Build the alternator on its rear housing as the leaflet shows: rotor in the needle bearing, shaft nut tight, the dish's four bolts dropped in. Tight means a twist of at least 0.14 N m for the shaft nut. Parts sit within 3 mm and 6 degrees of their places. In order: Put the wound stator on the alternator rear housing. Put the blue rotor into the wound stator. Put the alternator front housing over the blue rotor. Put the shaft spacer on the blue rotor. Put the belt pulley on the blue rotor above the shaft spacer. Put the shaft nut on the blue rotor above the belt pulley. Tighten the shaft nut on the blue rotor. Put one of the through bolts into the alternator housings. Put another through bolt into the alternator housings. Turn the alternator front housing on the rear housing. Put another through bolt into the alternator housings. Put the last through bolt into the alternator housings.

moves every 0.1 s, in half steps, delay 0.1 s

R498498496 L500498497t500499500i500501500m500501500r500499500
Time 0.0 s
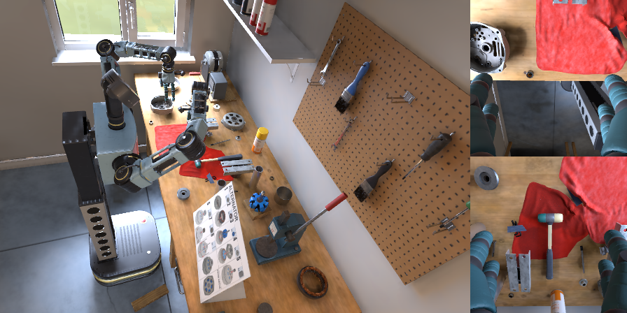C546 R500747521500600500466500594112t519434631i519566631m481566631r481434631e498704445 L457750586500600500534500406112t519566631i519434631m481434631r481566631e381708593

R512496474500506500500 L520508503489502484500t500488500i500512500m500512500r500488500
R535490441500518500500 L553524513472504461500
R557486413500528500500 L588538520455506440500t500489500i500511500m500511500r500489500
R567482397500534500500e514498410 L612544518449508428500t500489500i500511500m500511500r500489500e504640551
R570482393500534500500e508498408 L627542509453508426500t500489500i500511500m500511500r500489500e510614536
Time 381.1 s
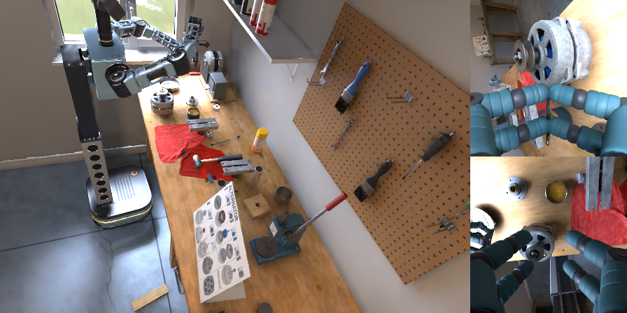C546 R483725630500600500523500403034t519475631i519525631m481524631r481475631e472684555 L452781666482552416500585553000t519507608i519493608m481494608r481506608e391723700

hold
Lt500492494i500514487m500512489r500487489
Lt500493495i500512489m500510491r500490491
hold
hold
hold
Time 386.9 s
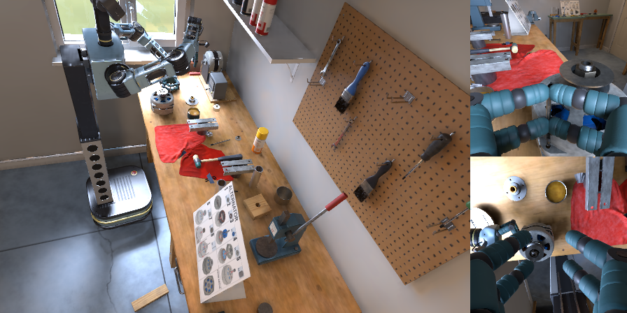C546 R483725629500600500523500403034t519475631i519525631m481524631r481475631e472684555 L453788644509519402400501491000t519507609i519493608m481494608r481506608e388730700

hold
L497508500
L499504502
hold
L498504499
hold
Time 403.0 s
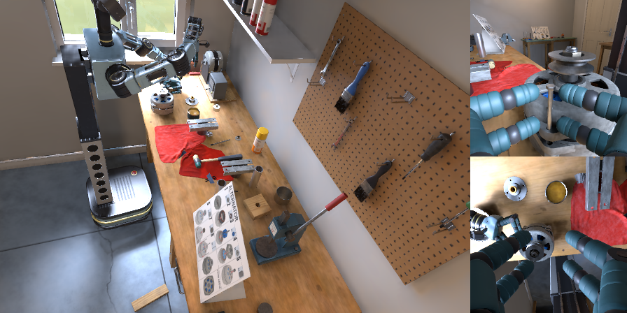C546 R483725629500600500523500403034t519475631i519525631m481524631r481475631e472684555 L452793647487500401401501513016t519516609i519484609m481484609r481516609e404744683

hold
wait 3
L497496498
hold
hold
hold
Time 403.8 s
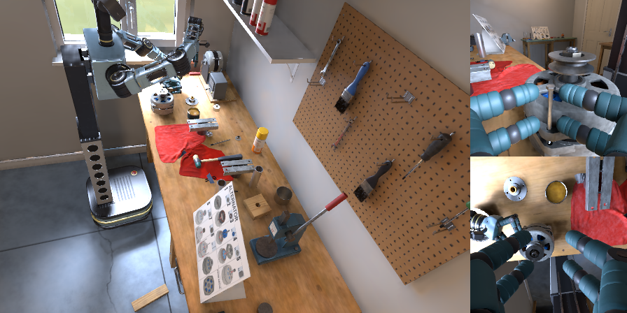C546 R483725629500600500523500403034t519475631i519525631m481524631r481475631e472684555 L452793647487500401401501513016t519516609i519484609m481484609r481516609e403744683

L495486491
L492476484
L490466480
L490466480
L493472482r500503502
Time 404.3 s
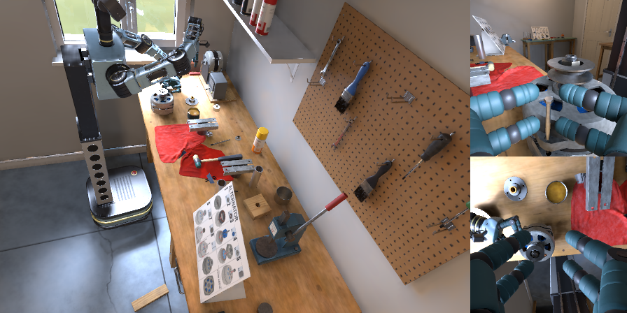C546 R483725630500600500523500403034t519475631i519525631m481524631r481475631e472684555 L452790646487500401401501513016t519516609i519484609m481484609r481514607e401741687

hold
L498492493r500501500
hold
hold
hold
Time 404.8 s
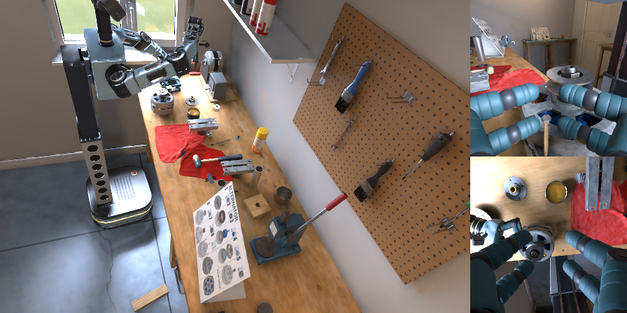C546 R483725629500600500523500403034t519475631i519525631m481524631r481475631e472684555 L451787644487500401401501513016t519516609i519484609m481484609r481516609e400739690

hold
Lt500496500i500505500m500505500r500495500
hold
Lt500496500m500505500r500495500
Lt500495500i500505500m500505500r500495500
Li500505500m500505500r500495500
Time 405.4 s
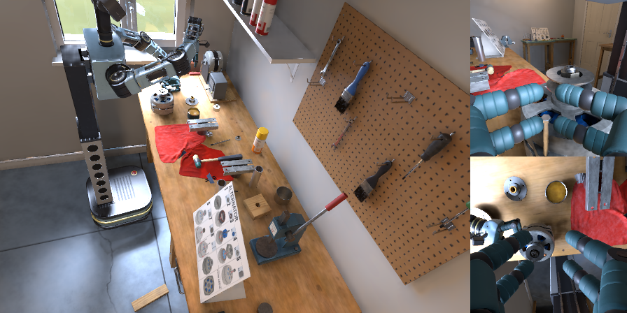C546 R483725629500600500523500403034t519475631i519525631m481524631r481475631e472684555 L451787644487500401401501513008t519513609i519488609m481488609r481512609e399739690

Lt500496500i500505500m500505500r500495500
Lt500495500i500505500m500505500r500495500
hold
Lt500500499i500502498m500502498r500498498
Lt500500498i500502497m500502497r500498497
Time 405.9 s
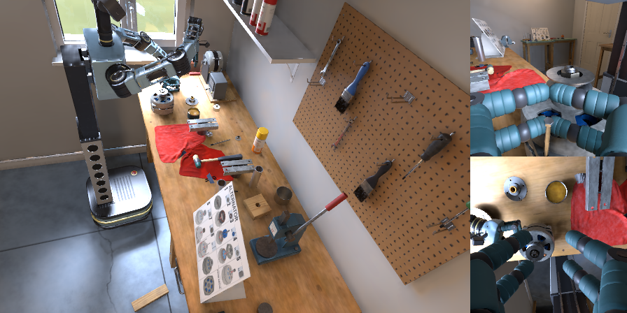C546 R483725629500600500523500403034t519475631i519525631m481524631r481475631e472684555 L451787644487500401401501513000t519507609i519494609m481494609r481506609e399739690

Lt500501499i500501498m500500498r500501498
Lt500498500i500503499m500501499r500499500
Lm500500499r500501500
hold
Lt500498499m500499499
hold
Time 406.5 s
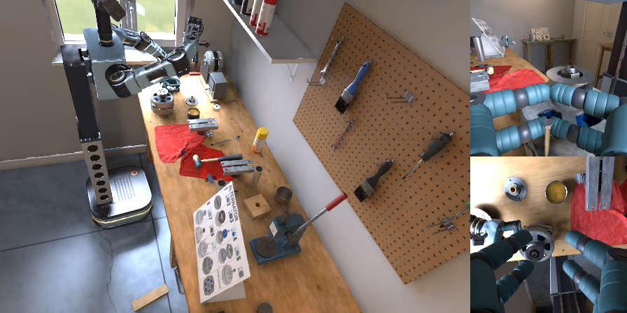C546 R483725629500600500523500403034t519475631i519525631m481524631r481475631e472684555 L451787644487500401401501513000t519507609i519494609m481494608r481506608e399739690

Lr500501500
L498500499
L500500500t500499499
Li500502498
hold
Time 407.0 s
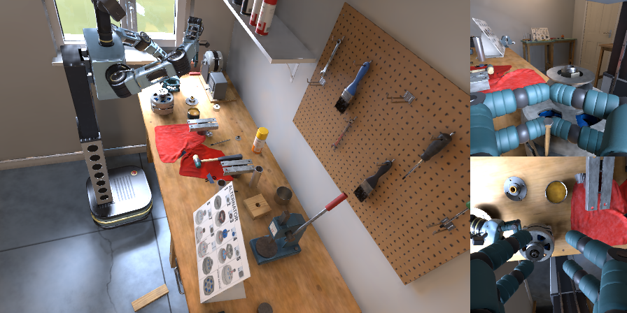C546 R483725629500600500523500403034t519475631i519525631m481524631r481475631e472684555 L451787644487500401401501513000t519507609i519494609m481493608r481507608e400739689

hold
L499500502
hold
L499500502
L498500503
L496500502r500499499
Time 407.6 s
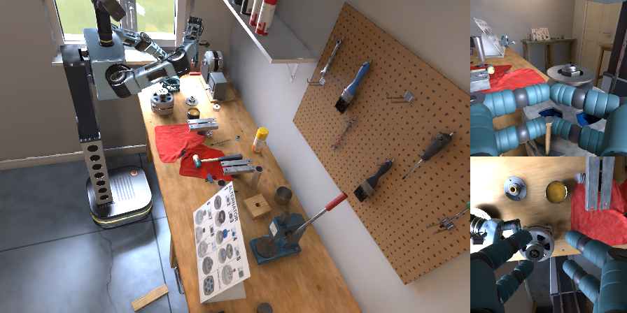C546 R483725629500600500523500403034t519475631i519525631m481524631r481475631e472684555 L452787645487500401401501513000t519507609i519494609m481493608r481507608e400739689

L494500501
L492500497m500502499
L494498495t500500499
L498498493r500498499
L501498493i500501498
